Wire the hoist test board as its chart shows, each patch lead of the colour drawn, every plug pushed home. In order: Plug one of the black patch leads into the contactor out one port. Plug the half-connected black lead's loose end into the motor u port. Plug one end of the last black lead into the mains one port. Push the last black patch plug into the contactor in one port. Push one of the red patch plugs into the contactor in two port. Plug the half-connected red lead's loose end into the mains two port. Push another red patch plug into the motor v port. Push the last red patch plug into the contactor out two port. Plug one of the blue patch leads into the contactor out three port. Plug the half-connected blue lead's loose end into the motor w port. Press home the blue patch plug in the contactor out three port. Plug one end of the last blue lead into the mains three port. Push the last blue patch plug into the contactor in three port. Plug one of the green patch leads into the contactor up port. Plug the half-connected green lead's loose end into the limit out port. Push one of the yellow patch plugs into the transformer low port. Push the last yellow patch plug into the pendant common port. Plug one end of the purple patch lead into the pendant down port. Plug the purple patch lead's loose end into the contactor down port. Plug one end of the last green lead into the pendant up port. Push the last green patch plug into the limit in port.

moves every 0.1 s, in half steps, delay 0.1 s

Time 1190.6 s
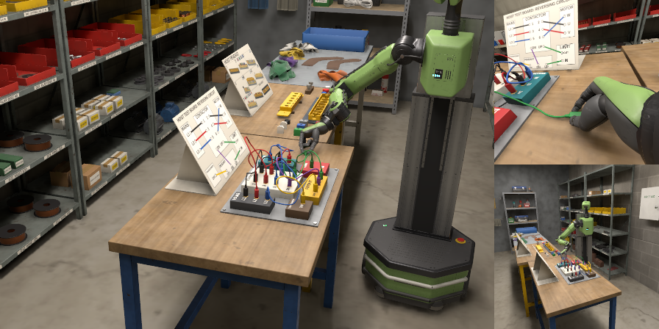C524 R562719787480574436405501530000t514538624i519559626m506544568r490540561e609684884

R502490501497500500500t504508498i500488496m500500497r500501497
R500488500i502489496m500500497
R500488500499500502500t503511497m500500497r500501498
R501486498499500502500m500501498r500501498
R500484497496500502500
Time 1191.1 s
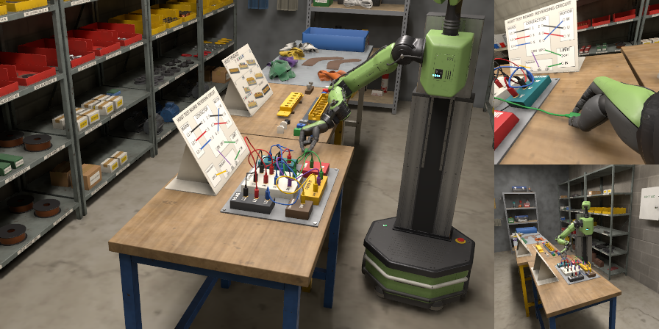C524 R563717787480572434405501530001t516535625i516558625m506544564r490542557e608681885

R501482496
R501482496498500503500
R500482497
R500484500
R501484498500500503500
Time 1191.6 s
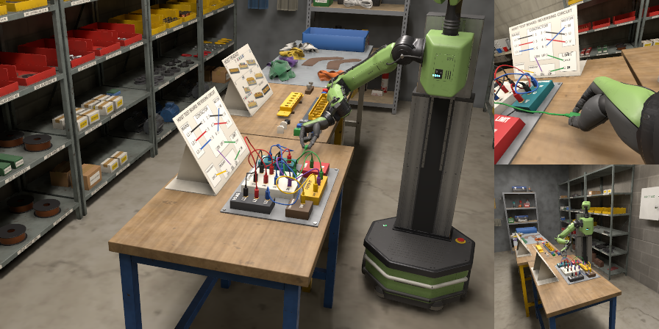C524 R562712787478570432405499530001t517535625i516558625m506545563r490542556e606679885

R501482498500500503500
R500482500
R500482503500502503500
R500482503500502503500
R500482500500502503500
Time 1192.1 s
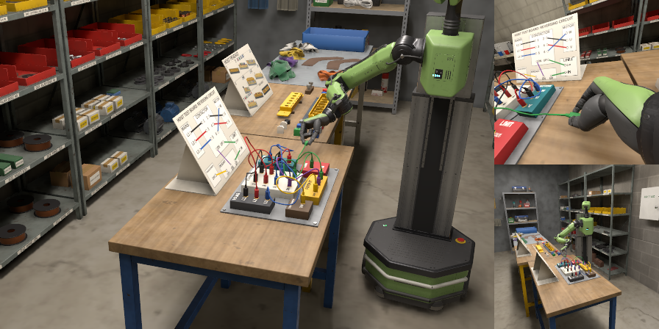C524 R563708787476570433405497531001t517535625i516558625m506545563r490542556e604677885

R500484500500502503500
R502486501
R502488501500502503500
R500492500
hold
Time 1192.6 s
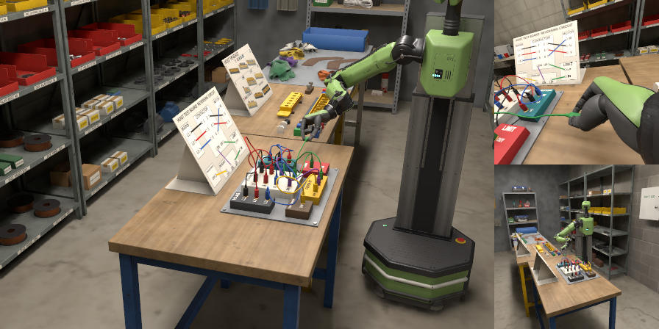C524 R563704787473570434406495533001t517535625i516558625m506545563r490542556e603675885

hold
hold
Rt500512496m500500499r500501500
hold
hold
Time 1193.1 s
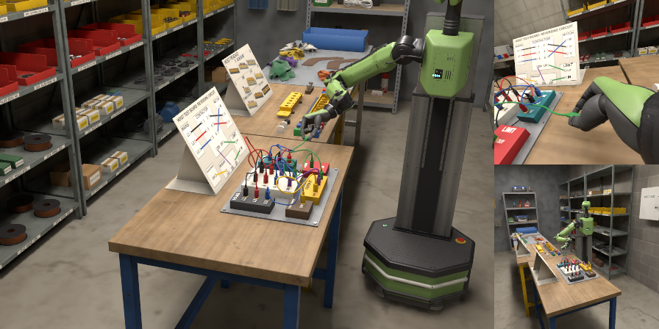C524 R562704787473570434406495533001t516535625i516558625m506545563r490543556e603675885

R501498498
R499494494499496502500
R497488488496492505500
R494482482493488505500
R495478478492484507500
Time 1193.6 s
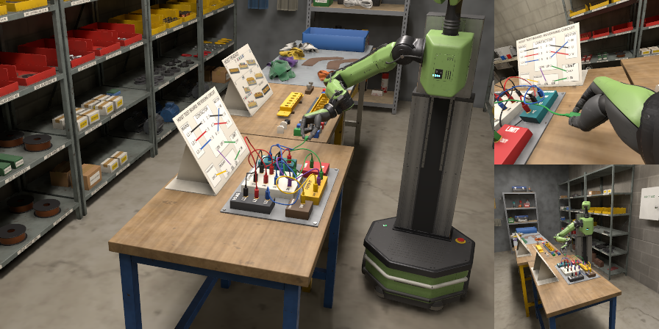C524 R562702785475568431405494529001t516536624i516559625m506545562r490543556e602673885

R496476473492482507500
R497472472492480507500
R498472473492480507500
R500472474492478507500
R503472474492478507500
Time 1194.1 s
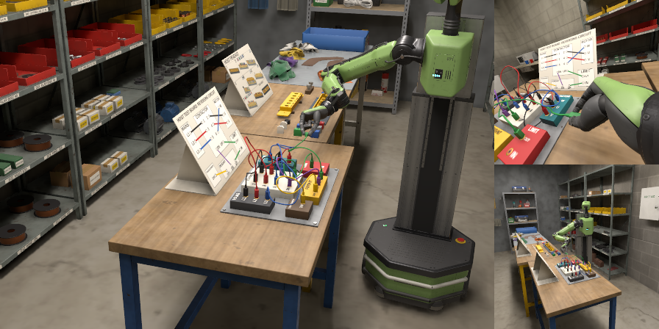C524 R561695778483562423401489513001t516536624i516559625m506545562r490543556e597665886

R506472474493478505500
R507474475493478505500
R507474475493478505500
R512474476495478503500
R513476477495478503500
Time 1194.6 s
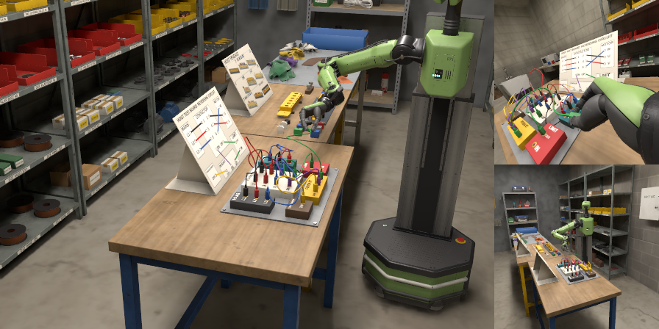C524 R563688771496556417401485494001t516536624i516559625m506545562r490543556e593656885

R515476478495478503500
R516476480498478503500
R518478481498476503500
R519480482496476502500
R521480483497476500500
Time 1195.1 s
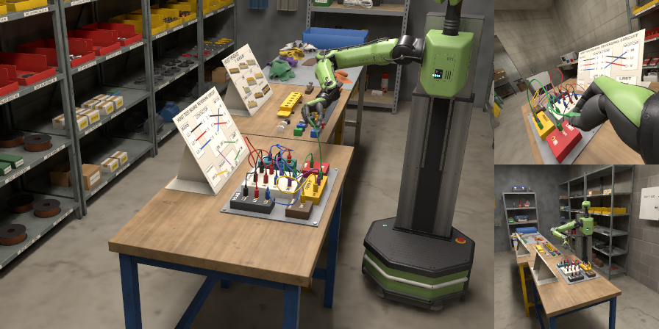C524 R568682766512554417405482474001t516536624i516559625m506545562r490543556e590648884

R522480485499476502500
R524482486499478502500
R524482489500478500500
R526482490500476500500
R526484490500476500500
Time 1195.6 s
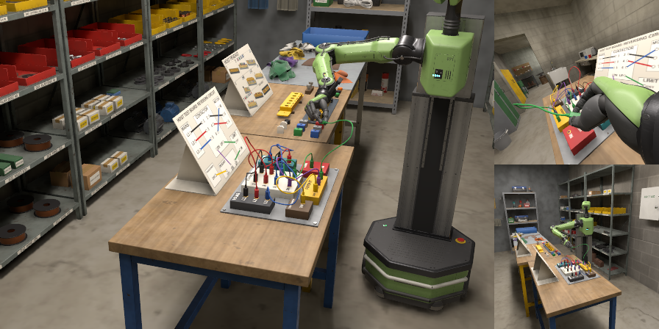C524 R575677763529553420413481455001t516536624i516559625m506545562r490543556e588639882

R523486493501480498500t502511497
R518488497501484498500
R514492498500488500500
R511494499500492500500
hold
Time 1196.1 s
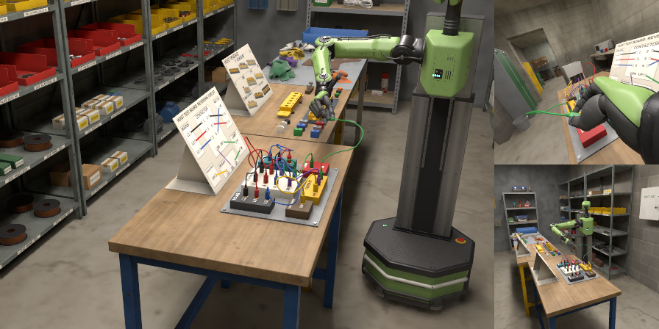C524 R581674762541553426420481442001t516535625i516559625m506545562r490543556e587634881

R503498500
R503500500500498500500
hold
R500500500
hold
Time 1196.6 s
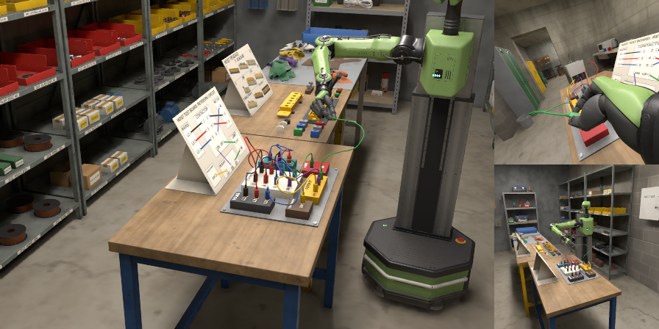C524 R581674762543553427421482441001t516535625i516559625m506545562r490543556e587634881

R500508500e498504499
R500520500e498518499
R500534500e500532500
R500546500e502546501
R501556498e502556504
R500556497e500554503
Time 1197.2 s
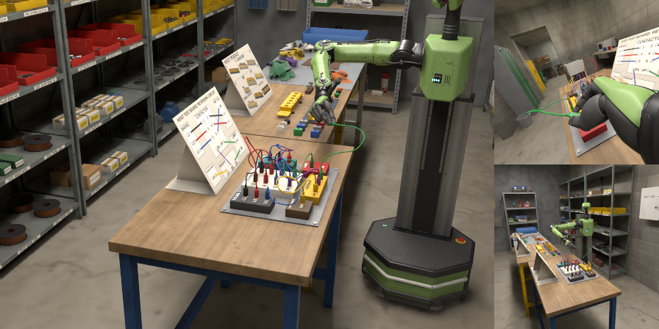C524 R581682762543553427422482441001t516535625i516559625m506545562r490543556e587644881

R500548497e500544500
R501546496e498542499
R501546496e500544500
R500548497e500546500
R498548496e500544500
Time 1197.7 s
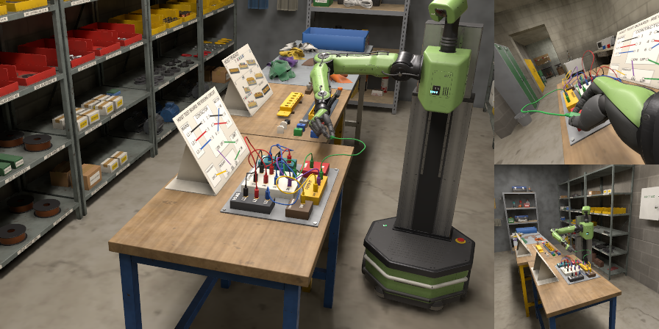C524 R581695762543553427421482441001t516535625i516559625m506545562r490543556e587656881

R500548497e500544500
R501544496e498542499
R501536496e498534496
R500522497e497520495
hold
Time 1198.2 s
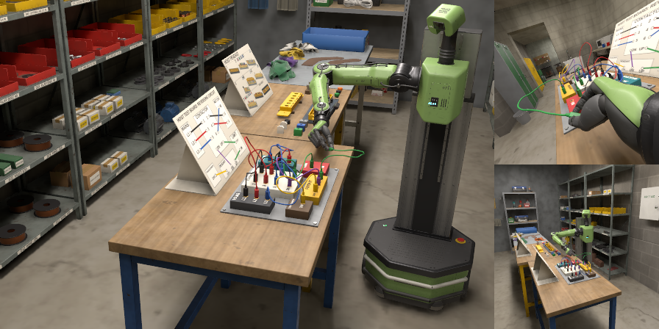C524 R581706762543553427421482441001t516535625i516559625m506545562r490543556e587666881

hold
hold
hold
R500502500502498501500
R498500499503496500500
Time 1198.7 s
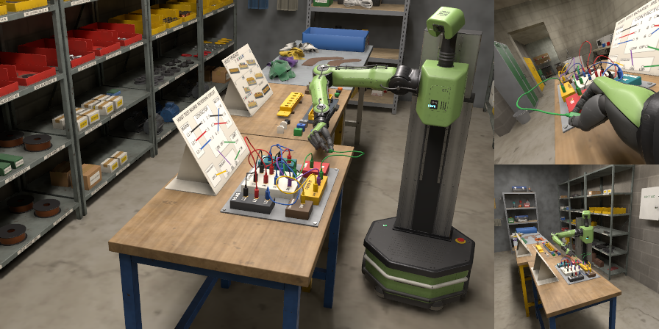C524 R581707762543554427422482440001t516535625i516559625m506545562r490543556e587666881

R497498500503494500500
R497498500503494500500
R499496502504494501500
R499498502506494499500
R497496500506494499500
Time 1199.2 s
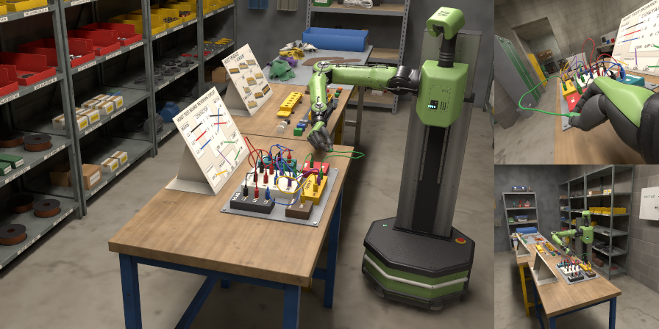C524 R581706762547556432425484436001t516535625i516559625m506545562r490543556e586661879

R497496500504492501500
R496492502506488502500
R495488503507484501500
R495484506507480501500
R494480511508476499500
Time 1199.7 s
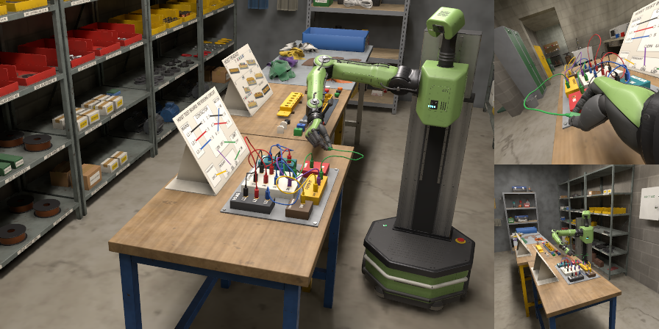C524 R580704763554560441434487426001t516535625i516559625m506545562r490543556e586653876

R493476512508476499500
R493476515510476500500
R496482517510478500500
R498492516513482500500
R499510514512488502500
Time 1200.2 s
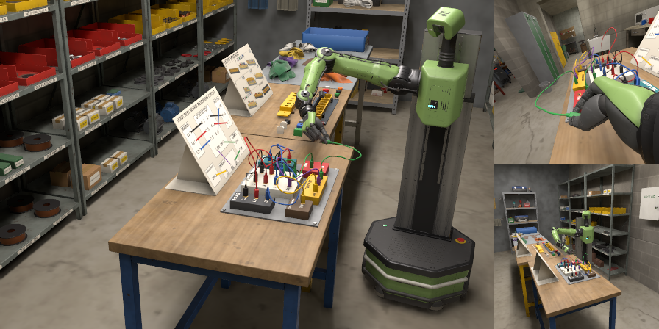C524 R579700768565564459450495414001t516535625i516559625m506545562r490543556e586644870

R500528510510496503500
R501546506509504505500
R502554501509510507500
R502556501509512507500
R503552502507512508500
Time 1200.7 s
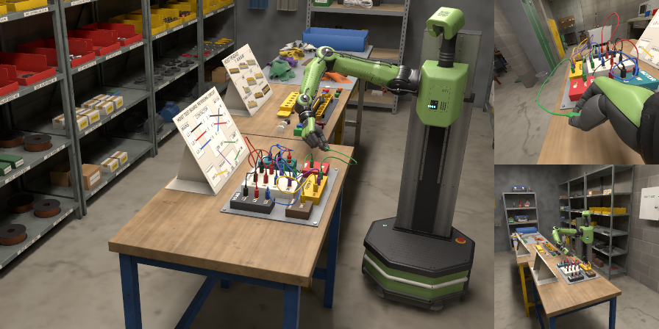C524 R579711769561570463447500415001t516535625i516559625m506545562r490543556e586644868

R503542502505510507500
R503534502505510507500
R502524501503508505500
R503516500502504504500
R502508501500502503500
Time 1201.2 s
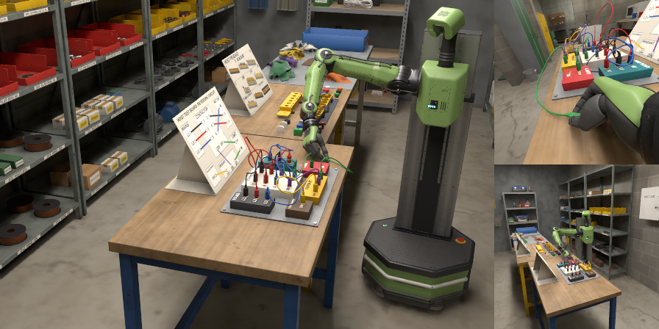C524 R579719770554574461441500419001t516535625i516559625m506545562r490543556e585646867

R500502500
hold
Rt500511496i501490497
hold
Rt500509497i501493498
Rt500503499i500497499
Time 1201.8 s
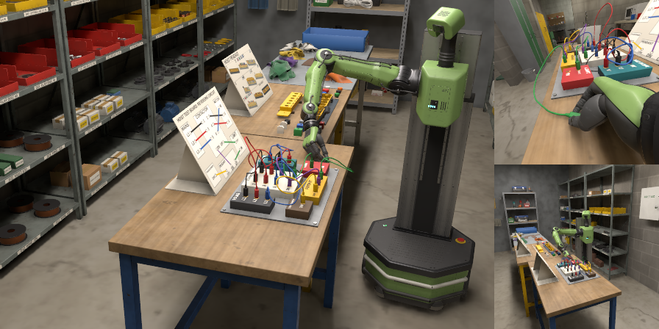C524 R579720770554575461441500419001t516536624i516559626m506545562r490543556e585646868

Rt500499501i500501500
Rt501498500i500502500
Rt501497500i500503500
Rt500495500i499504500
Rt499493500i499507500m500499505r500498504
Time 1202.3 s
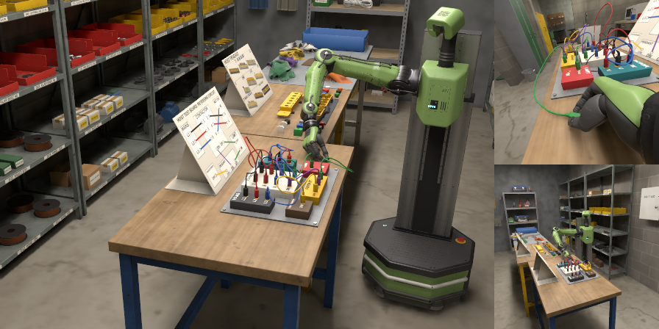C524 R579720770554575461441500419005t517533625i516561625m506545562r490543556e585646868

Ri499508500m500499504r500499505
Rt499497500i500508500m500499508r500499505
Rm500500503r500499506
Rt499500500m500500502r500499505
R500496500i499500500m500500502r500499504
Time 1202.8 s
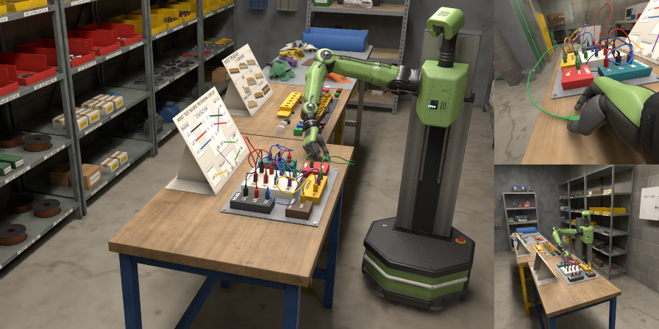C524 R579720770554575461441500419015t516527625i515570625m506544569r490541563e585646868

R500492500500498497500t499502499m500500505
R501488498500496497500t500506498i501495499m500500504
R500484497498496496500t500511497i501490498m500500499r500500497
R500482497498494496500t499500500i500499500m500500501r500500501
R500480497498494496500t500502500i500497500m499500500r500499500
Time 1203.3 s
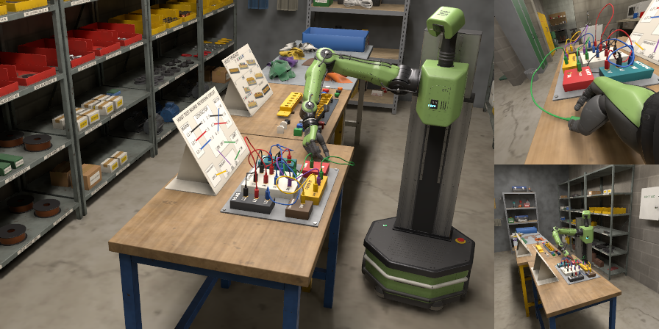C524 R579717770556573461443501418005t515534623i516564624m507544572r490540564e585645867

R502480497497494498500t500493502i500502501m500500502r500500502
R504478498497496498500i500500501m500500501
R504478498497496498500
R502478497498496496500m500500501
R504478495497496498500
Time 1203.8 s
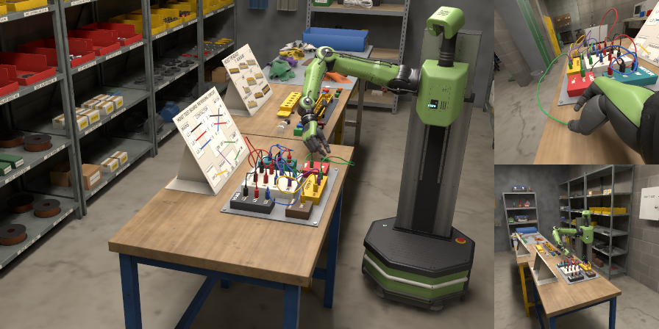C524 R580711769560571463447500415012t515528625i515566626m506543574r490540566e586643868

R507478495497494498500
R511482496496494499500
R515488494497496500500
R523494490499494504500
R532500489498494509500
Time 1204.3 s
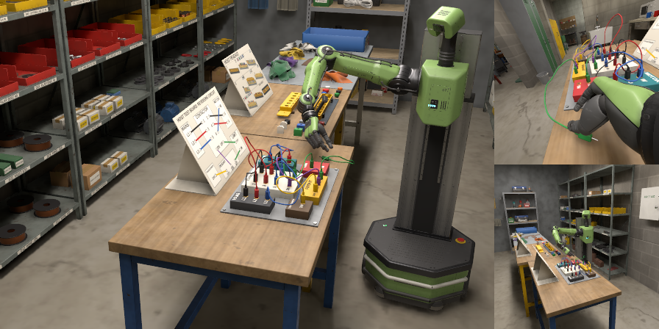C524 R582707768562569463450499413012t515527625i515566626m506543574r490540566e586642867

R540506488498494512500
R545510492499492514500
R552516496499492517500
R557520497498492519500
R560522499498492519500
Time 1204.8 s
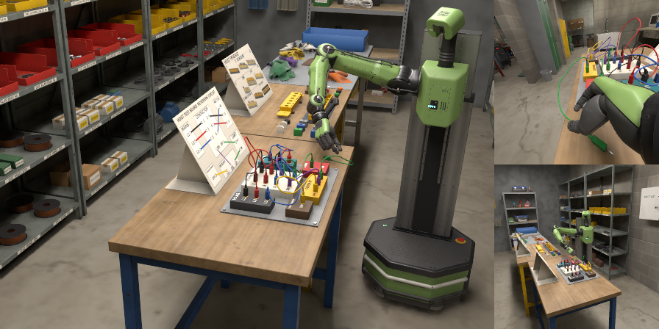C524 R594710766555576467457492410012t515527625i515566626m506543574r490540566e586640866

R560522502499492520500
R555518505501492518500
R548516507500494516500
R535512507500496513500
R525508507500496510500
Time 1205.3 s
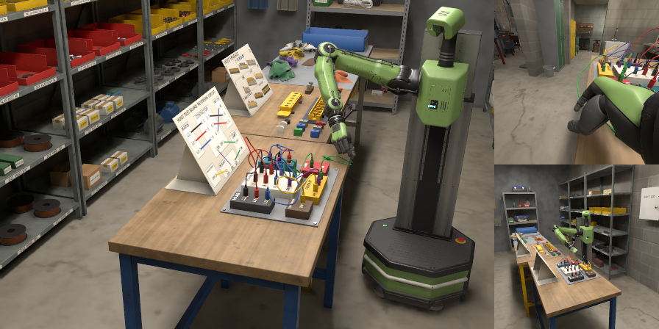C524 R607715767544584469465485408012t515527625i515566626m506543574r490540566e587639864

R513504503
hold
hold
B500500505
B500500518
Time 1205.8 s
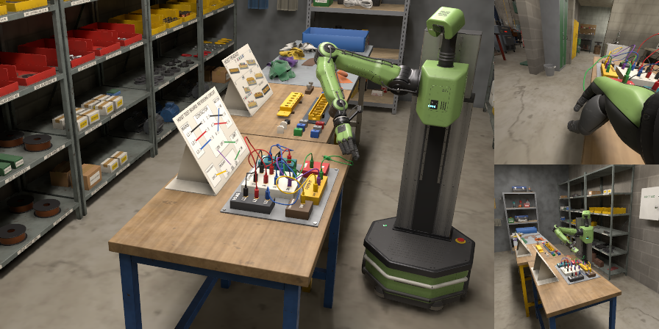C524 R609716767542586470467484407012t515527625i515566626m506543574r490540566e586639864

R503500500 B500500537
B500500553
B500500562
R501498499 B500500562
B500500554
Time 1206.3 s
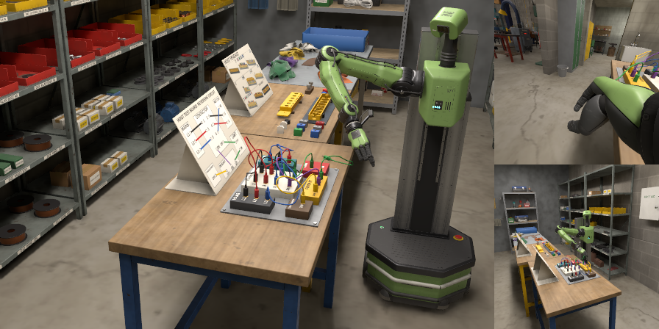C524 R627716750547586478484484403012t515527625i515566626m506543574r490540566e587638841

B500500540
B500500521
R498500501 B504500506
B512500499
R499502498 B523500498
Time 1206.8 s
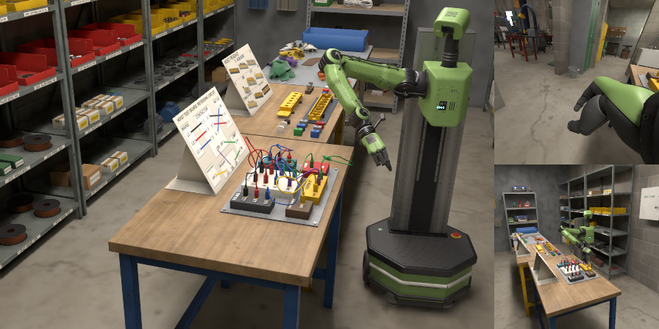C524 R635715742548586481492483402012t515527625i515566626m506543574r490540566e588638829

B534500499
B544500500
B552500500
B559500500
B564500500
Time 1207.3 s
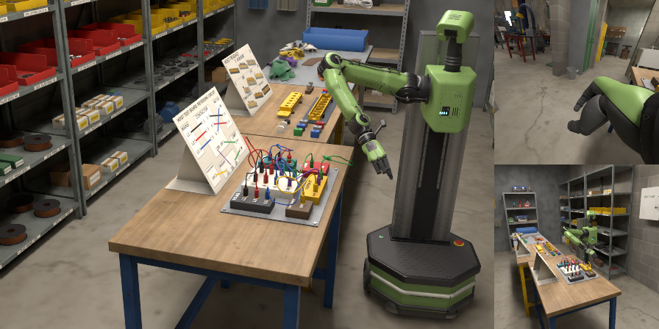C524 R631716718548586481491483402012t515527625i515566626m506543574r490540566e584639806

B568500500
B570500500
B569500500
B566500500
B562500500
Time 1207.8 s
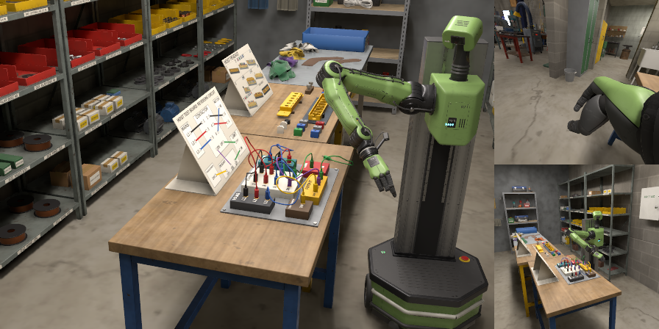C524 R626716683548586482491484402012t515527625i515566626m506543574r490540566e579639771

B557500500
B549500500
B540500500
B530500499
B519500499
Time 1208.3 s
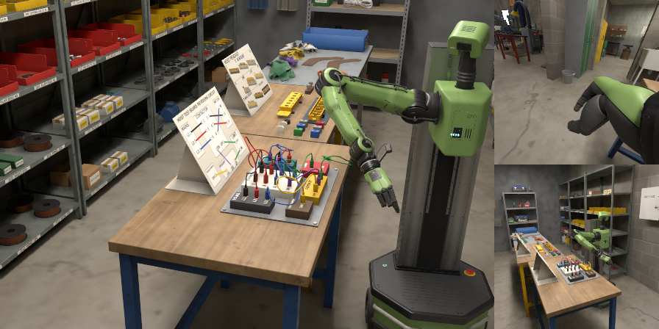C524 R623716659548586482491484402012t515527625i515566626m506543574r490540566e576638747

hold
hold
hold
B501500500 E491504
E467514
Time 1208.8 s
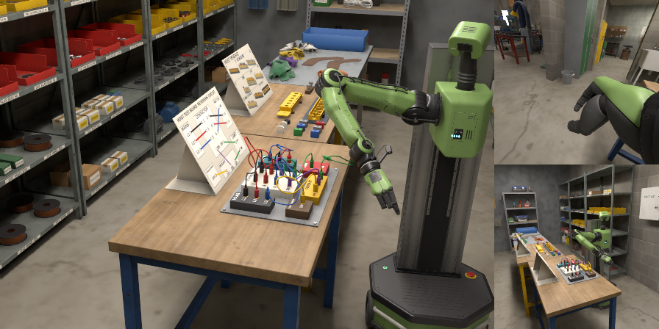C524 R623716657548586481491484402012t515527625i515566626m506543574r490540566e576639745

E435527
E406539
E392545
E399542
E427531
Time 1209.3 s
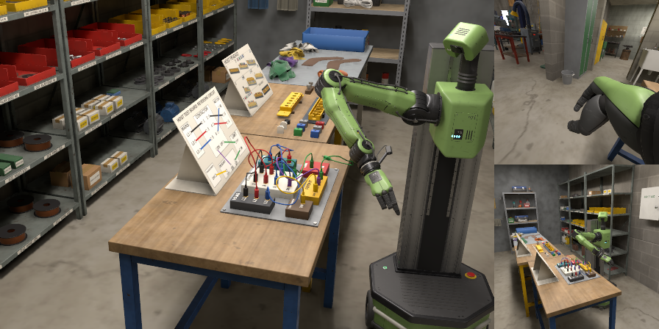C524 R623716657548586481491484402012t515527625i515566626m506543574r490540566e576639745

hold
hold
hold
hold
hold
hold
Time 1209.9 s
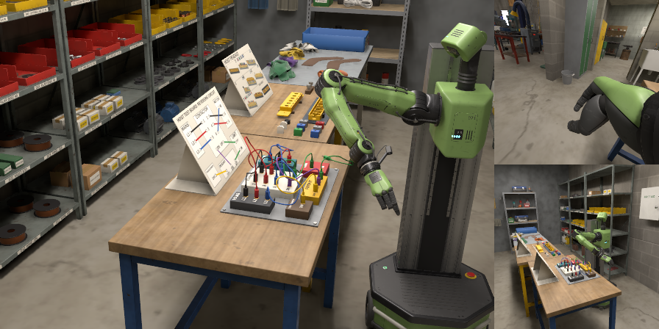C524 R623716657548586481491484402012t515527625i515566626m506543574r490540566e576639745

hold
R500498500
R500494500e500492500
R500486500e500486500
R500478500e500478500
R502472501e500472500
R500466500e500466500
R500462500e500462500
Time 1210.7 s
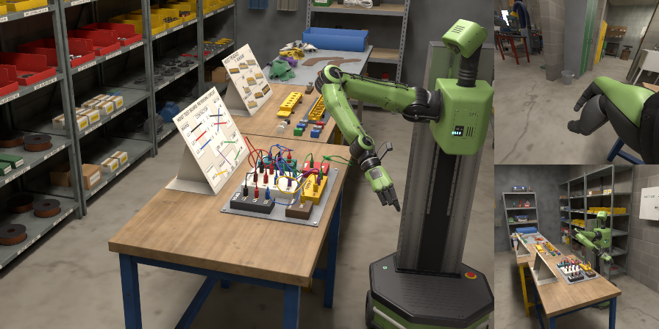C524 R623711657548586482491484402012t515527625i515566626m506543574r490540566e576632745

R500454500e500458500
R502448501e500452500
R501444503e503448499
R499448502e501450498
R499450504e500454500
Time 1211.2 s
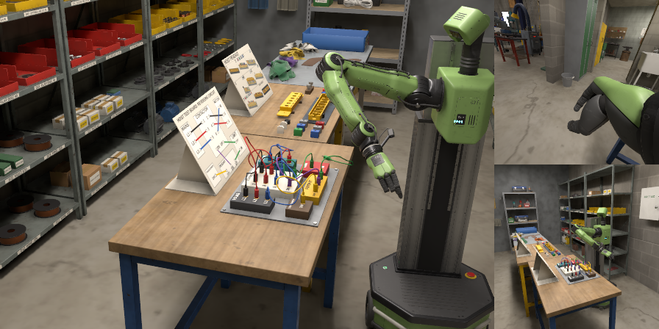C524 R623698656548586481492483402012t515527625i515566626m506543574r490540566e576620745

R499450504e500454500
R499452504e500454500
R499450504e500454500
R499452504e500454500
R499452504e500454500
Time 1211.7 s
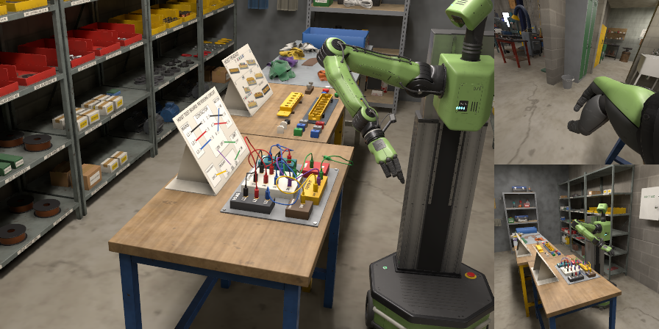C524 R623685656548585481492483402012t515527625i515566626m506543574r490540566e576607745

R499452504e500454500
R499450504e500454500
R499450504e500454500
R499450504e500454500
R499454504e500454500
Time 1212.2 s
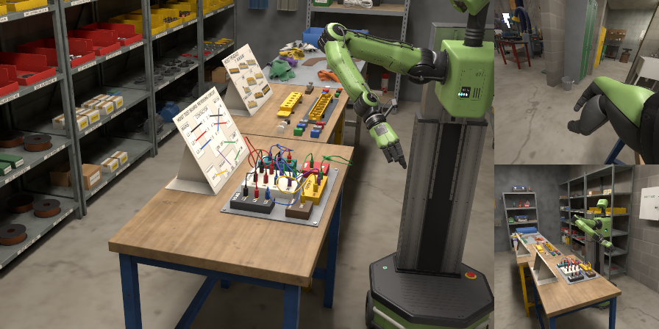C524 R623673656548586481492483402012t515527625i515566626m506543574r490540566e576595745

R499452504e500454500
R499450504e500454500
R499448504e500452500
R499450504e501452498
R501450504e501452498
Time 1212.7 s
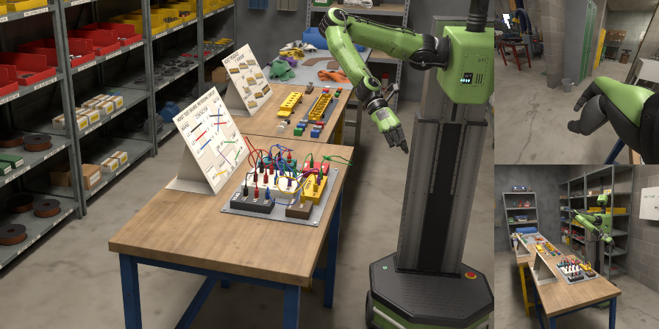C524 R623660656548585481492483402012t515527625i515566626m506543574r490540566e576582745

R501454504e500454500
R499454504e500456500
R499450504e500454500
R499448504e500452500
R499450504e500454500
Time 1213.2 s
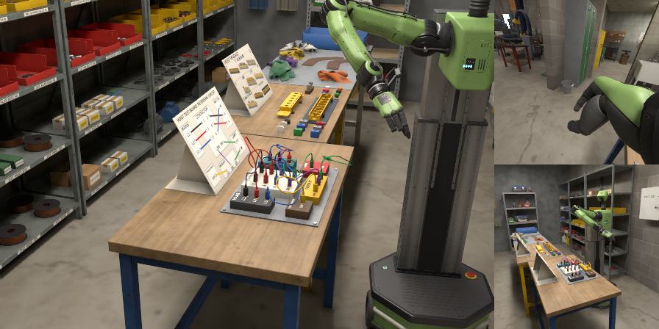C524 R623648656548586481492483402012t515527625i515566626m506543574r490540566e576570745

R499450504e500452500
R499450504e501452498
R499450504e500452500
R499452504e500454500
R499452504e500454500
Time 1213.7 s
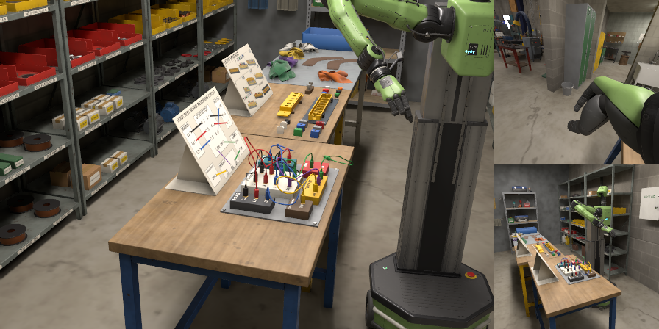C524 R623635656548586481492483402012t515527625i515566626m506543574r490540566e576557745

R499452504e500454500
R499450504e500452500
R501450504e500454500
R501454504e500454500
R499460504e498458499
